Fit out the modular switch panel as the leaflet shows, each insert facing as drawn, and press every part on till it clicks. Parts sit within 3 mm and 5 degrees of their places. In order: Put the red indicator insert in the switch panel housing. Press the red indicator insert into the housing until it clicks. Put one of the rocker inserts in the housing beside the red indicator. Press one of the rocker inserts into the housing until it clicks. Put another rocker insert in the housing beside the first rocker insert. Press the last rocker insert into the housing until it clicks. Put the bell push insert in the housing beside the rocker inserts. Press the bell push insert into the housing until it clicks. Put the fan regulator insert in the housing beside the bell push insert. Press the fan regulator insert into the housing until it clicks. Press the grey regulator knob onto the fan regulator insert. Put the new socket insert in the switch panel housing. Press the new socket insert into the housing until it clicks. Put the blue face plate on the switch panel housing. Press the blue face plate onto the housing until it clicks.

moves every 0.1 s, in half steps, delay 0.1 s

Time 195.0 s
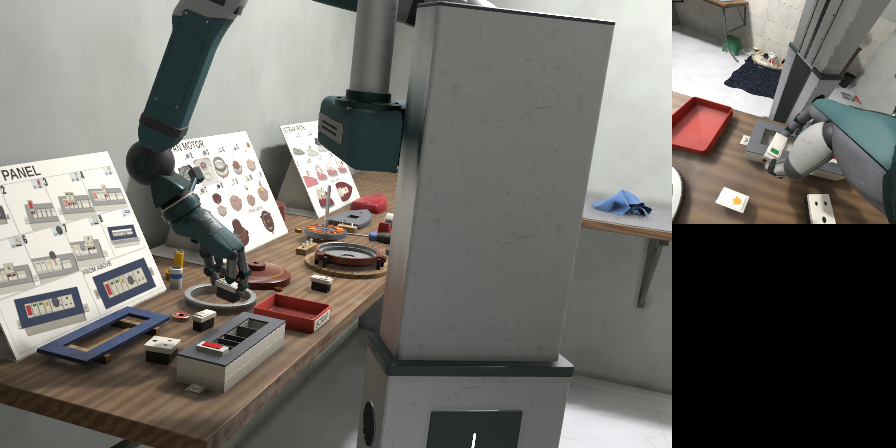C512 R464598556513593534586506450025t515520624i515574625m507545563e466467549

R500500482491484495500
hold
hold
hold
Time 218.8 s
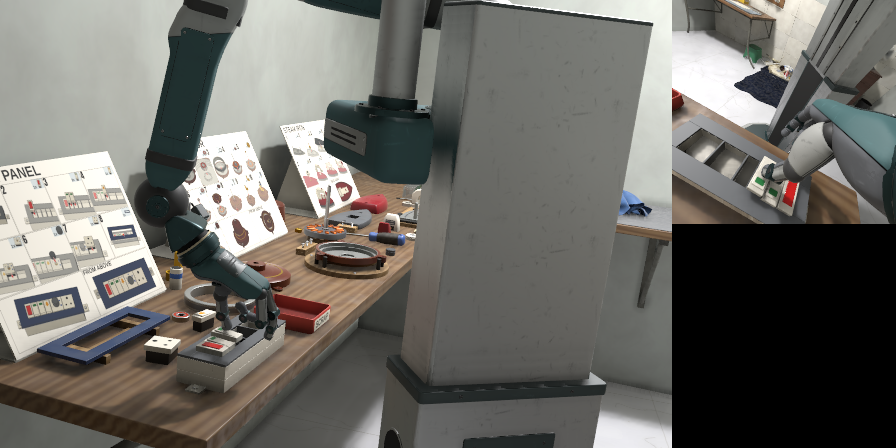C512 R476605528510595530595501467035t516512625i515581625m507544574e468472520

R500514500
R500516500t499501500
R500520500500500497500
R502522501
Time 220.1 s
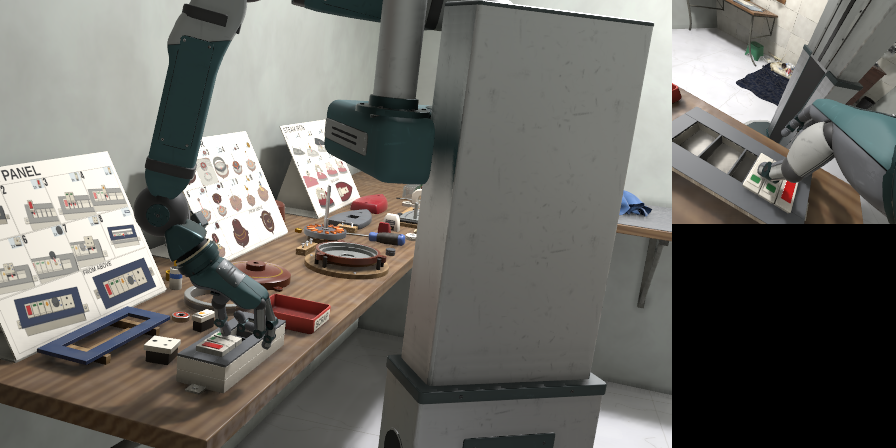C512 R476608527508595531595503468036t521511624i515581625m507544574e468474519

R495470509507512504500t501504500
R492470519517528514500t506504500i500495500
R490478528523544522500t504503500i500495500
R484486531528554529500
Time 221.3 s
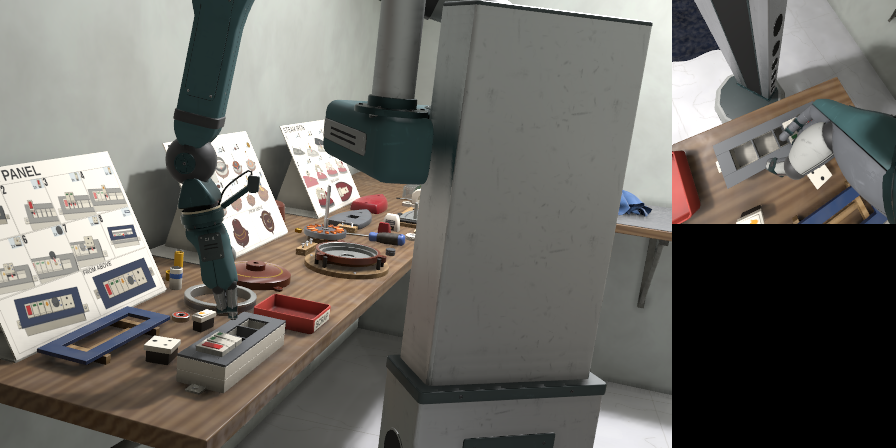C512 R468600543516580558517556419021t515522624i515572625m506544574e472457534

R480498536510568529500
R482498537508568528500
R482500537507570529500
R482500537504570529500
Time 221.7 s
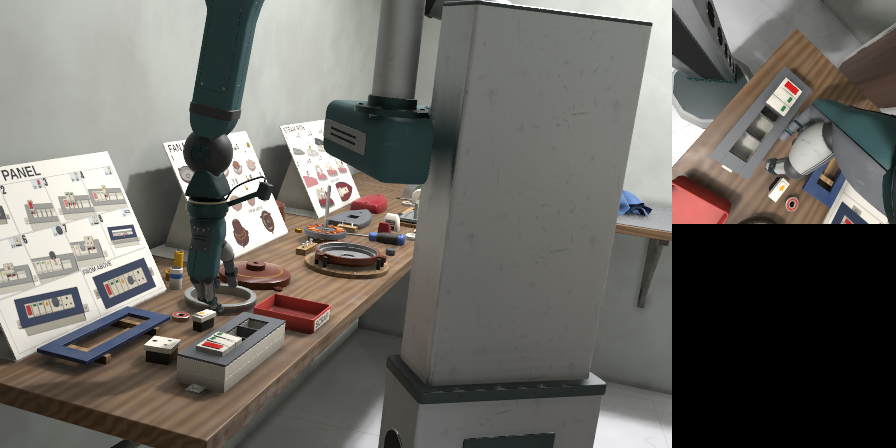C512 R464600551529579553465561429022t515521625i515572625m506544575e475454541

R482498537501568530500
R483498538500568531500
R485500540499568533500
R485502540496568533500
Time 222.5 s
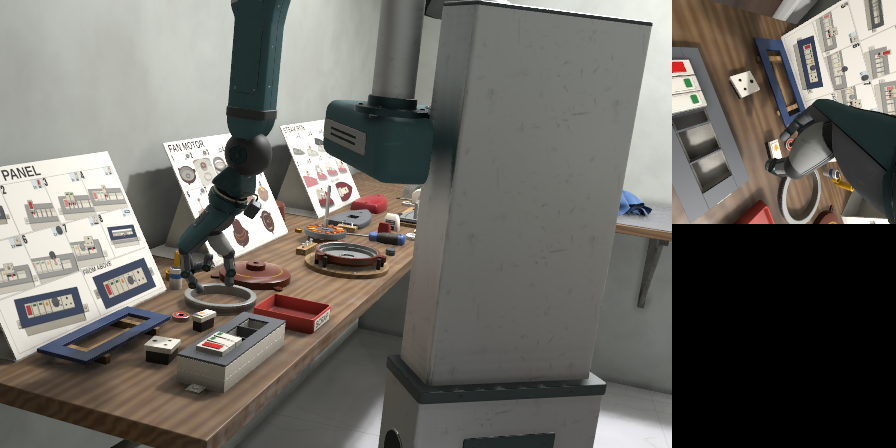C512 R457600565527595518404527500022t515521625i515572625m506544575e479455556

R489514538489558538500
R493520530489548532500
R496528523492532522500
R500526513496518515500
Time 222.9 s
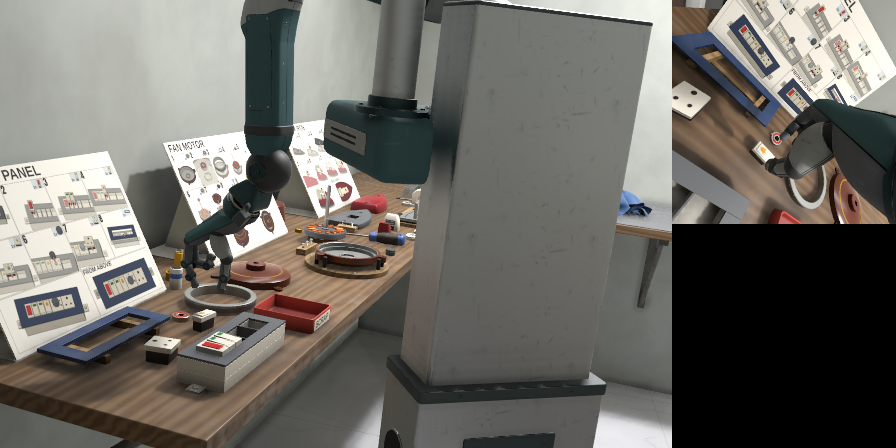C512 R454603572506600503408505539022t515521625i515572625m506544575e479461563

R500514506
hold
hold
R499514502501498498500
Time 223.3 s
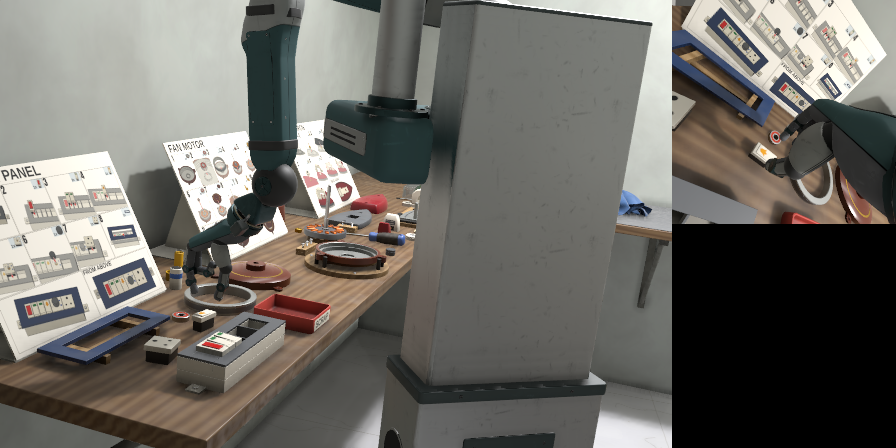C512 R453607574500600500411500546022t515521625i515572625m506544575e478466564

R499530502
R499538502501498498500
R500534500
R500530500
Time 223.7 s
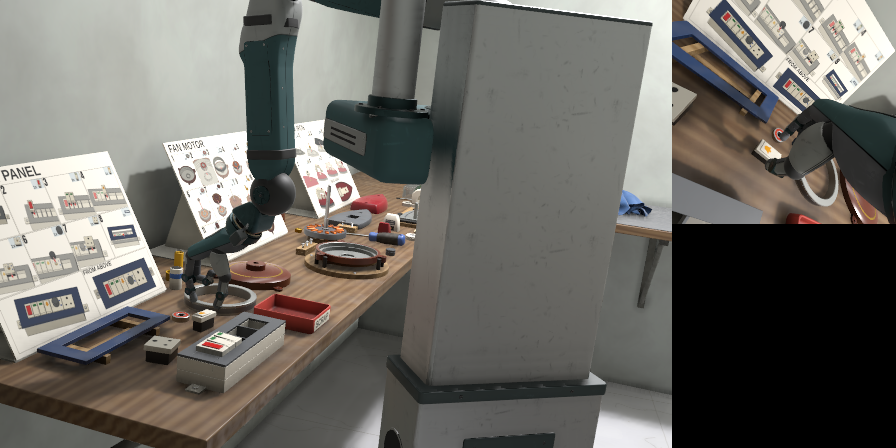C512 R453612574501600501411500545022t515521625i515572625m506544575e477471565

R500524500t500506500i500495500
R502516501
Rt500506500i500495500
Rt500505500i500495500
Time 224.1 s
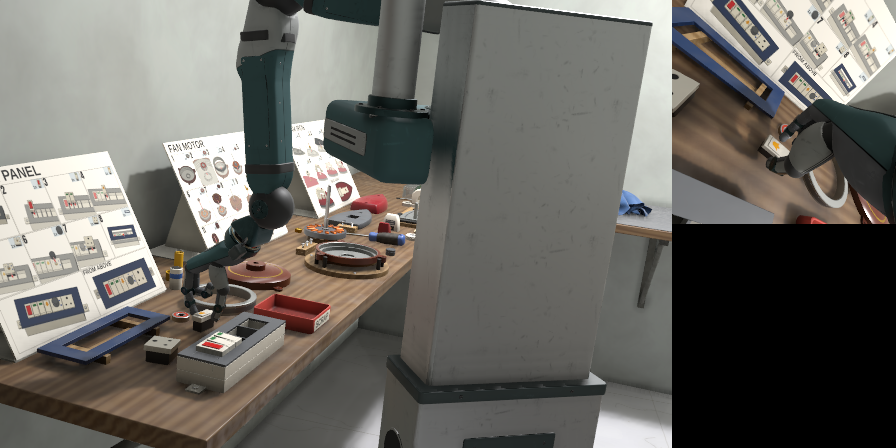C512 R453617574501600501411500545016t515525625i515569625m506544575e476476566

Rt500505500i500495500
Rt500505500i500495500
Rt500505500i501494500
Rt500503499i500497499m500500499
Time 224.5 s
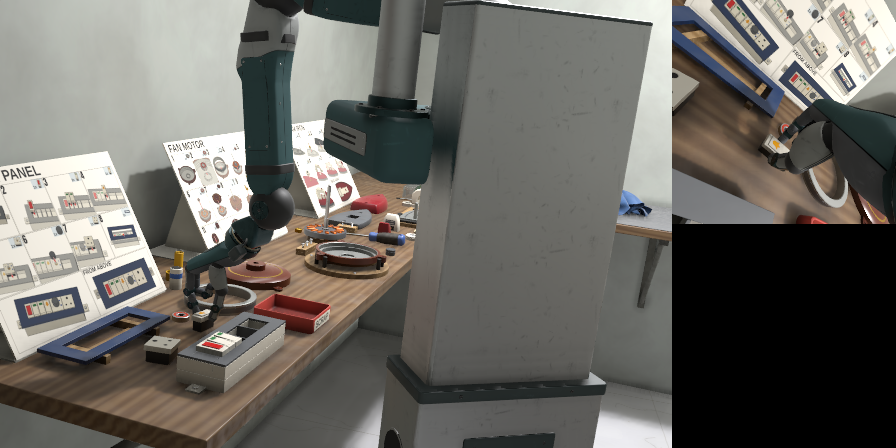C512 R453617574501600501411500545009t515530625i515564626m506544575e476476566

Rt501506498i501493498m500500497
Rt501508497i501492497
Rt501510498i502491498m500500497
R500502497504492498500i501492498m500500497
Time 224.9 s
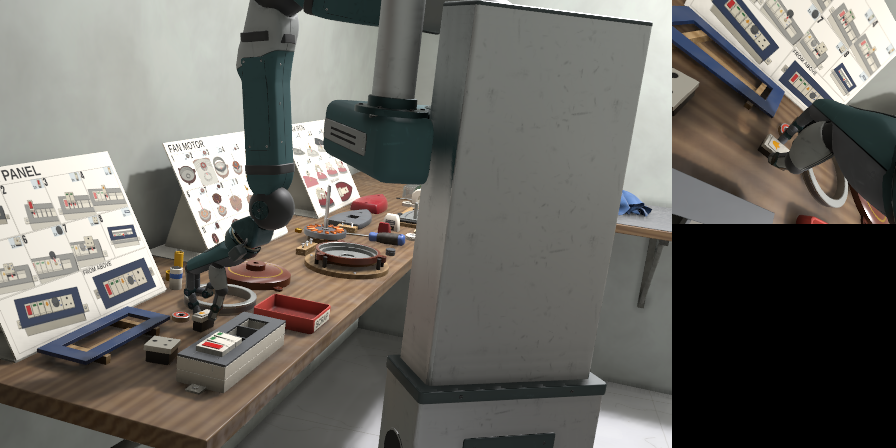C512 R453617574501600501411500545008t515531624i515563625m507544572e476476566

R500502497512482495500m500500497
R498502496519470493500t501509498m500500497
R500504494525462492500
R500504494529460493500m500500497
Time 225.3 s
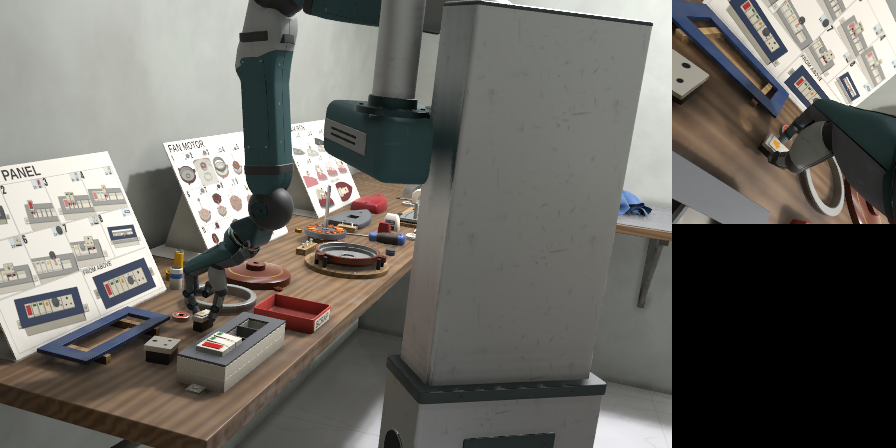C512 R453617574503600509406500534007t515531625i515563626m507544569e476476565

R502504494531460495500
R502504494529462496500t499508497m500500497
R501506493530464499500
R502506494530466502500m500500497
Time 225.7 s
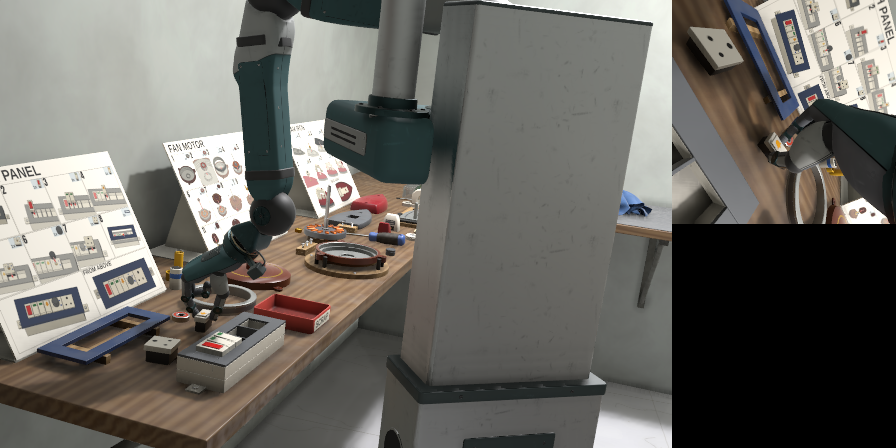C512 R453617574502595531400500506007t516531625i515563626m507544566e475478563

R502506494530468502500
R504504495530470505500
R504504495530474505500
R504504495529476506500
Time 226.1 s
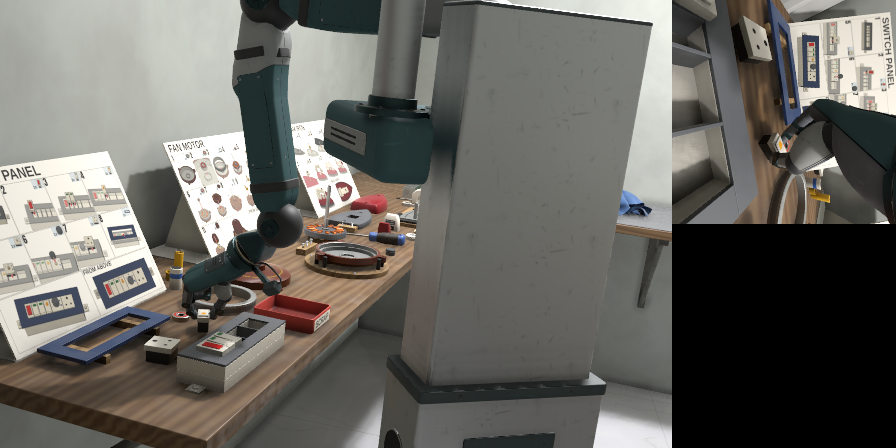C512 R453618573491586550401500483007t514532624i515563626m507544563e473483561

R504506495528478508500
R504504498523484507500t502508498m500501500
R504504498518488507500
hold
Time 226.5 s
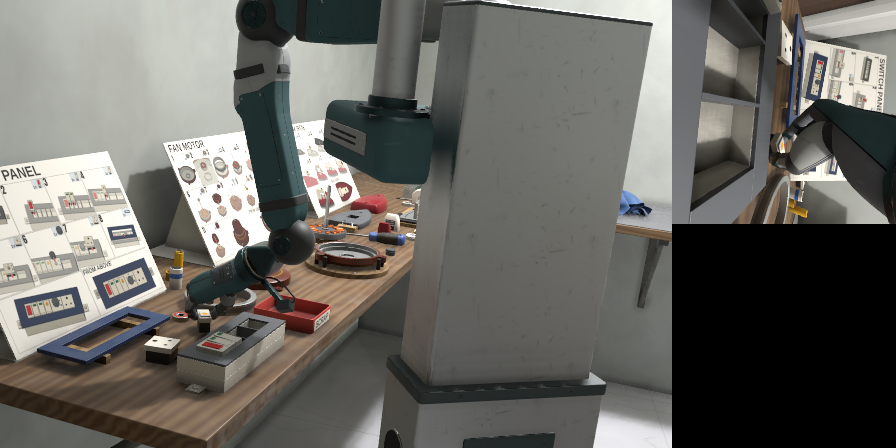C512 R453618573479575563405501468007t514531624i515563626m507544563e472489560

hold
R499502502500500500500
hold
R500500500t501506499i501493498
Rt500502500i500498500
Rt500499500i500501500
Rt500497500i500503500
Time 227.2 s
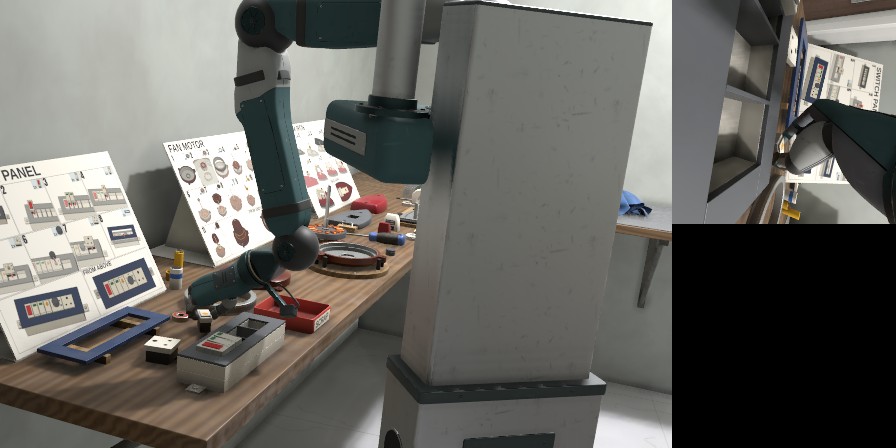C512 R454618573476572565406500466009t515530624i515564626m507545563e472491559

Rt500495500i500505500
Rt501493500i500508500m500498503
Rt501495500i500505500m500497505
Rm499499509
Rm499500506
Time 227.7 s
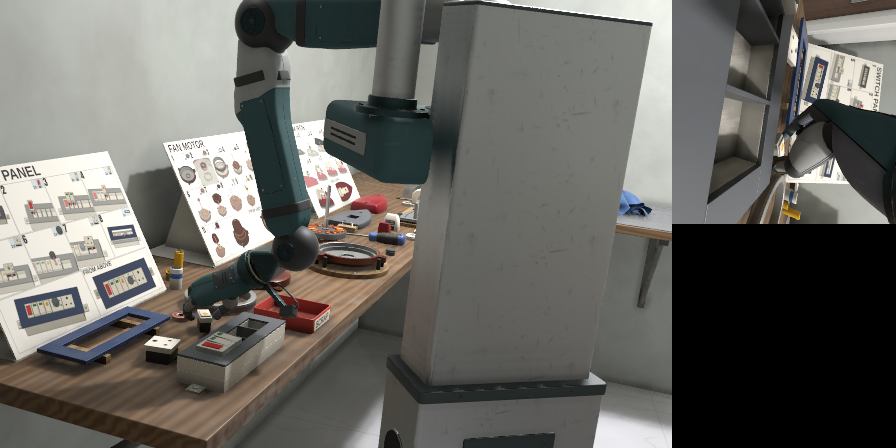C512 R453618573476572565406500466018t515524624i515571626m507543566e472491559

Rm500501506
R500498500t500498500i500501500m500500502
R500488500m500501502
R500476500
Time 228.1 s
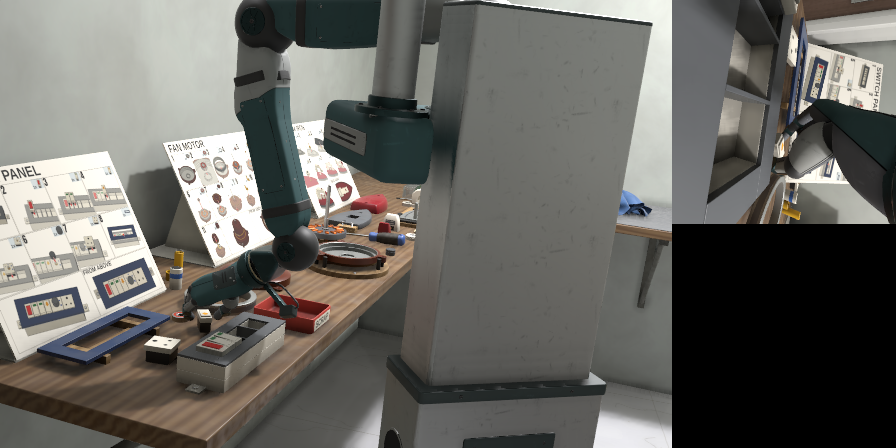C512 R453618573476572565406500466019t515523624i515571626m506543573e472491559

R500470500
R499472502t500495500i500505500m500500501
R492466504493506502500t500490500i500510500
R481458507482514506500
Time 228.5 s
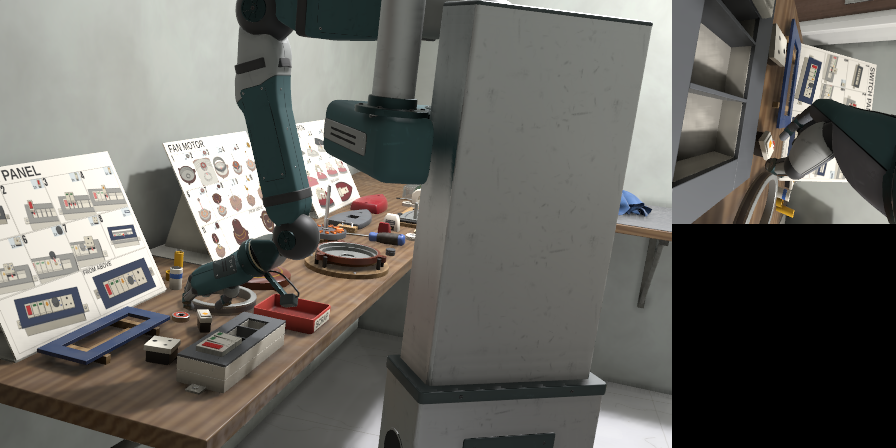C512 R453613573476572565406500466023t515521624i515573626m506544574e472486559

R466456513467526509500
R453458518455536509500
R444464520450542513500
R442468522446546515500
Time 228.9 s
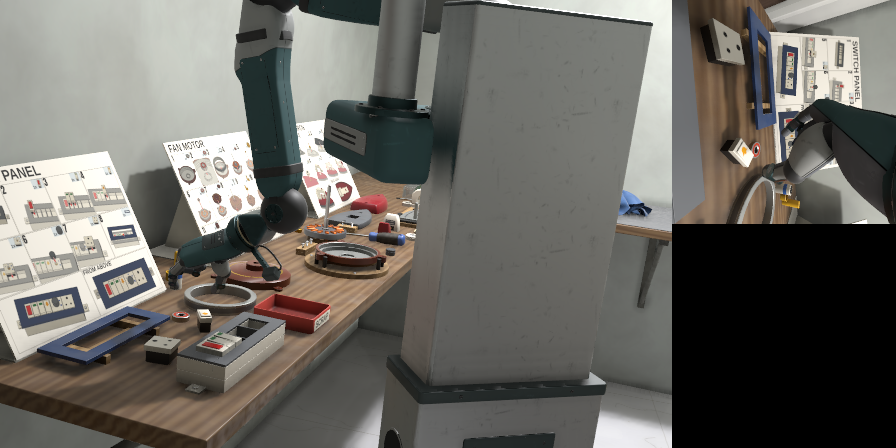C512 R447605575482583552402490483036t515512624i515582626m506543574e474474560

R442472522446548515500
R442472522449548514500
R442476522449548514500
R444478520449548514500
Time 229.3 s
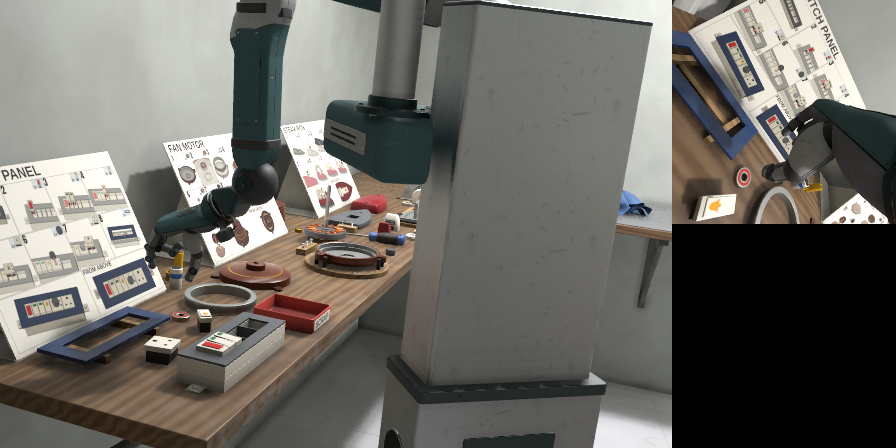C512 R435599578486596523405480523036t515512624i515582626m506543574e477465561

R444478520450550516500
R445480522452550514500
R448482521453548513500
R453482518458544512500
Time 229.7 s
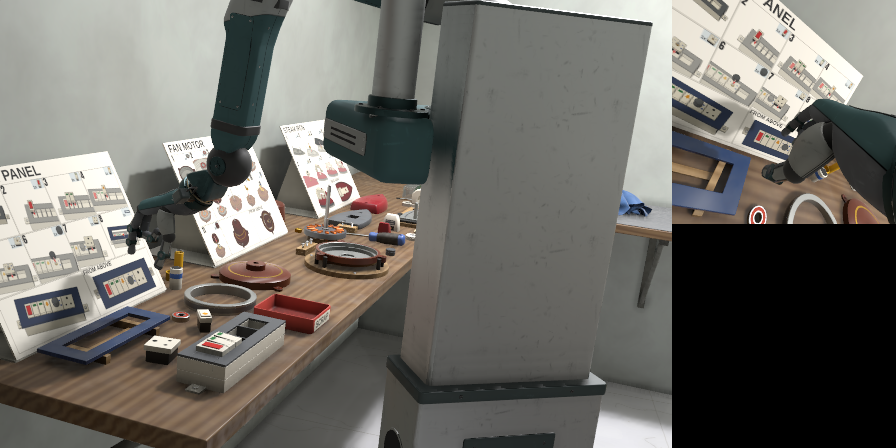C512 R423595581478597493421487560036t515512624i515582626m506543574e478463561

R464486514468534510500
R475490511478524508500
R489496507489514504500
R497498503
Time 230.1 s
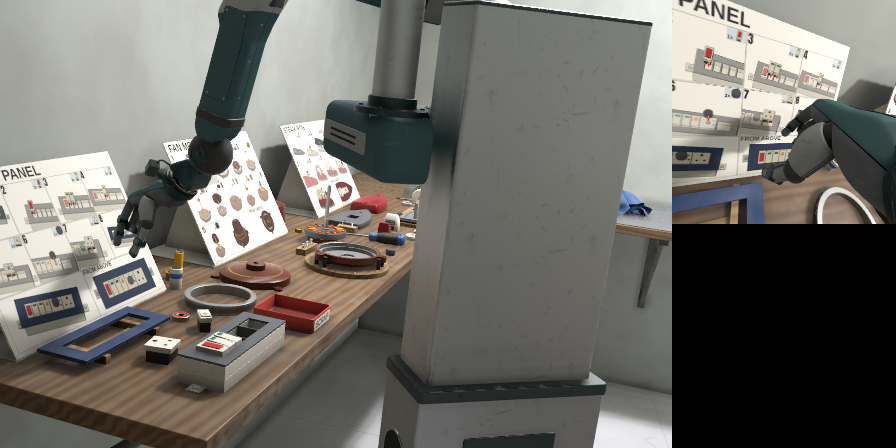C512 R415592584468592477440499580036t515512624i515582626m506543574e478462562

hold
R500500500500500500500
hold
B493500493
B481500481
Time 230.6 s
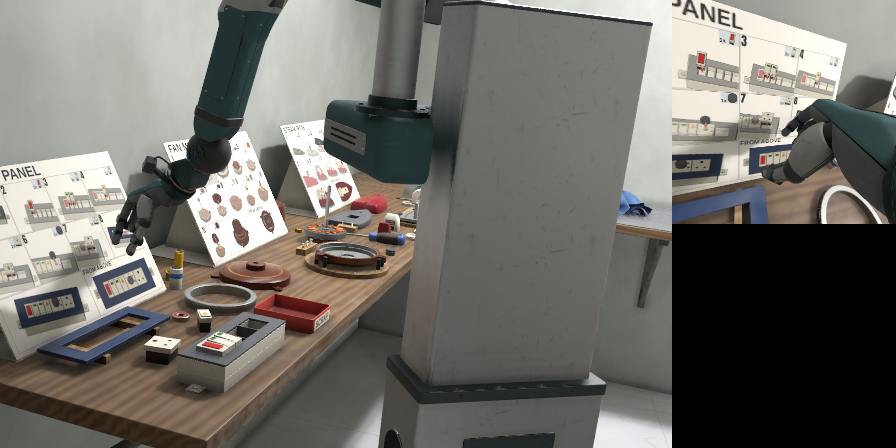C512 R414592584467591476442500582036t515512624i515582626m506543574e478462562

R503498500 B466501467
B454502455
B445503446
B439503440
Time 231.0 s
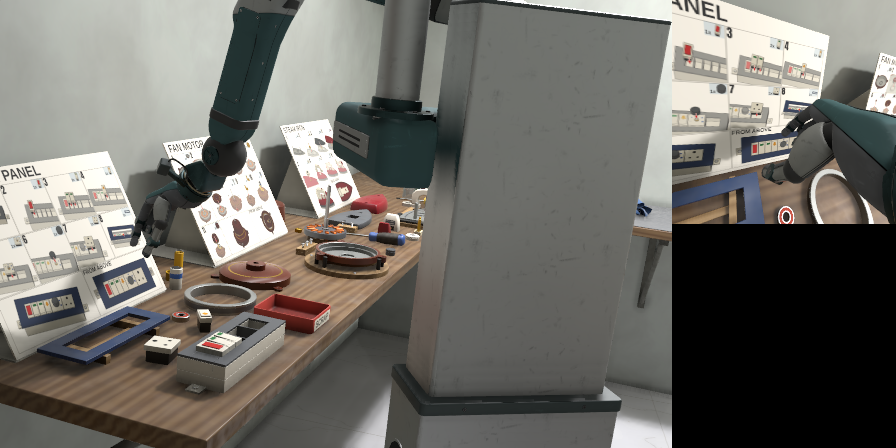C512 R424592584465591479449500586036t515512624i515582626m506543574e486462556

R502500501 B435504438
B435504437
B439503441
B447503449
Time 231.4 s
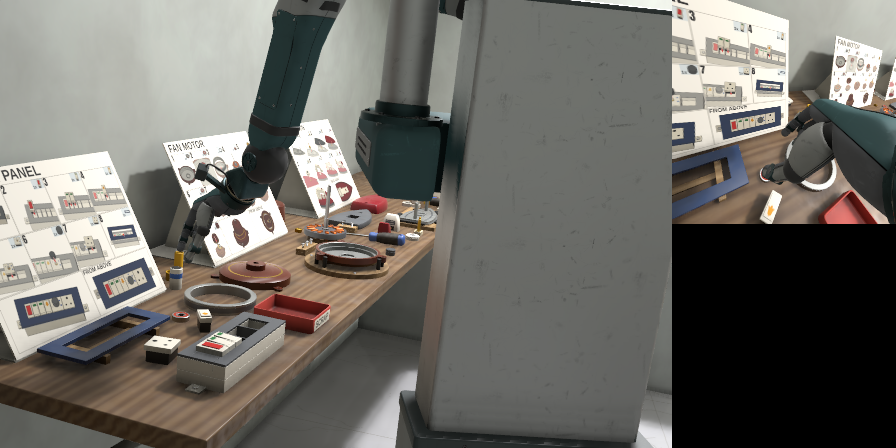C512 R445592581462591486465500594036t515512624i515582626m506543574e501462543

B457502458
R499502502 B468501470
B482501484
R497500500
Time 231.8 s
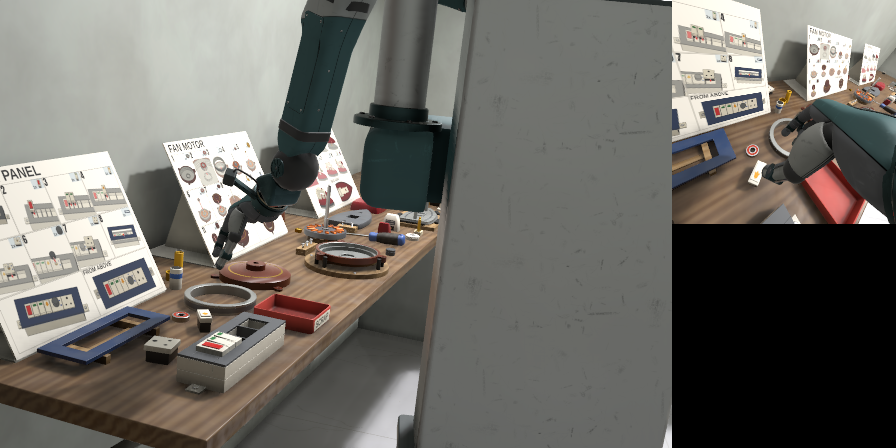C512 R459592576460591491478500597036t515512624i515582626m506543574e509462531

hold
hold
hold
hold
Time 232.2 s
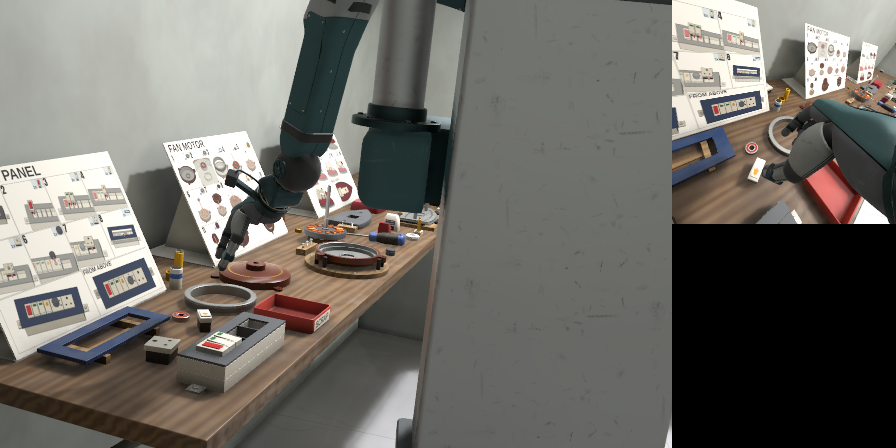C512 R459592576460591491478500598036t515512624i515582626m506543574e510462530

R500518500 B500500500
R497538500
R497554497
R497560497
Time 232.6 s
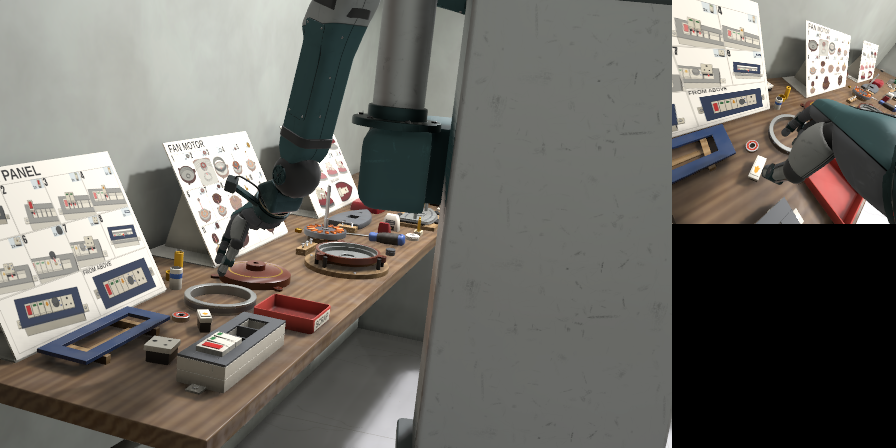C512 R459595575460591491478500598036t515512624i515582626m506543574e509466531

R498552499502500501500
R498538499
R500520497
hold
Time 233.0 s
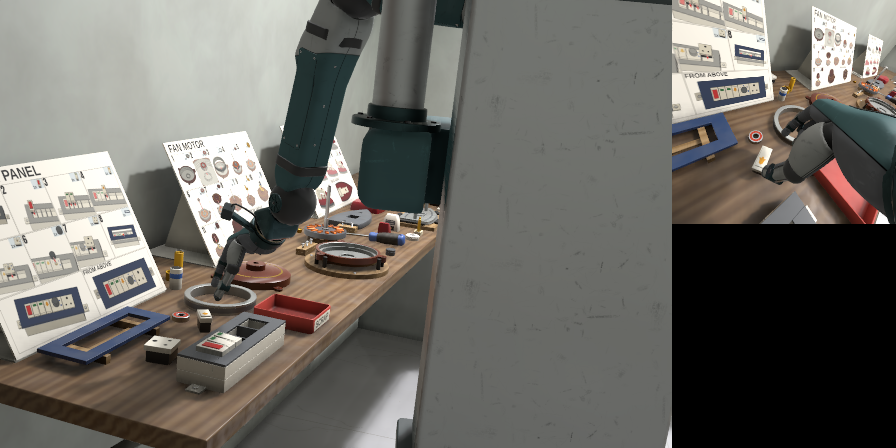C512 R458606575460591491478500598036t515512624i515582626m506543574e507476532

R502500501
hold
R499502502501498498500
R488516498502492494500
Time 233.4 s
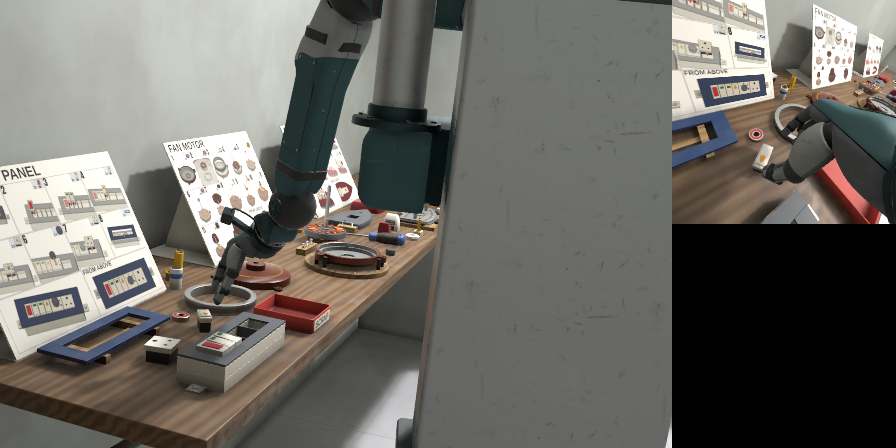C512 R458607575459591491478500598036t515512624i515582626m506543574e507477532

R480530496502486491500
R481536495501490493500
R487534494500494497500
R494530498
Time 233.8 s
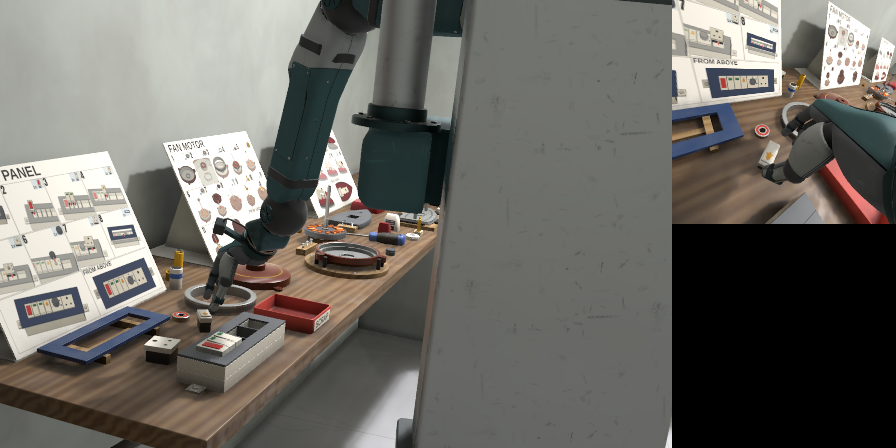C512 R455612574465593490472500596036t515512624i515582626m506543574e505481531

R497524500t500507500i500496500
R500514500500500500500
Ri500495500
Rt500504500i500495500
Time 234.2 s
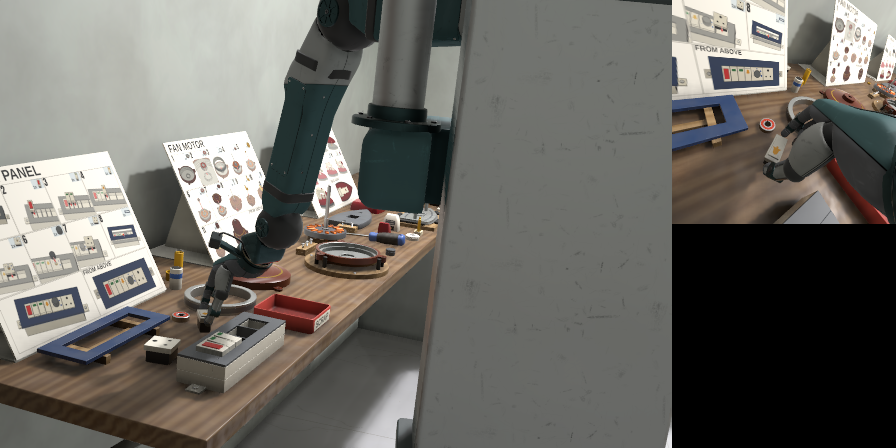C512 R454617574465593489471500596030t515516624i515579626m506543574e505486531

Rt500503500i500494500
Rt500499500i500498500
Rt500501499i500497499m500500499
R500502500502494494500i500498499m500500498
R499502502505486488500t500504500i500497500
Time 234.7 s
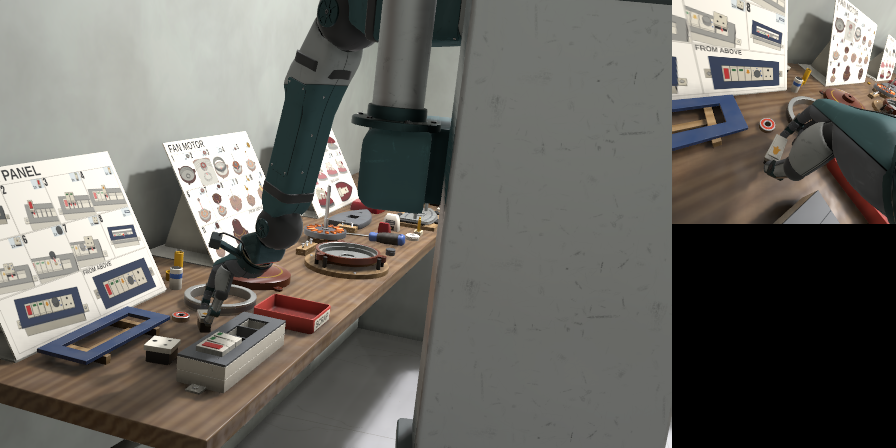C512 R454617574465593489471500596027t515517624i515575626m506543574e505486531

R497502500508476481500i500497500m500500498
R496500499509470476500t500503500
R494500498513464475500
R494500498515462476500m500500499
